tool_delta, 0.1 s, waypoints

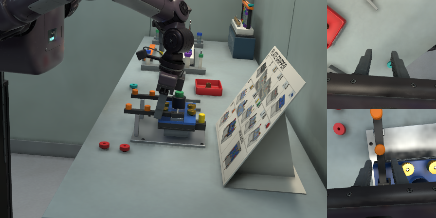R 14 440 1298, -19 98 1, 6 0 100, 36. L 35 343 1728, 0 100 0, -83 0 -56, 36. Base. Camera 525, 2 32 95, 100 -6 0

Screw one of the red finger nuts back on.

R506499476500491494500 L500501500500500500500 B501500500
